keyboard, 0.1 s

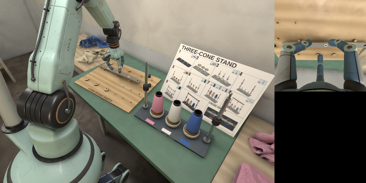R -131 531 824, 3 100 4, -42 -2 91, 53, tips 0 -35 146, 30 17 146, -30 17 146. Base. Camera 1397, -1 66 75, 100 1 0

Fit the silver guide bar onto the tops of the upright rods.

> a2 f4 w9 x1
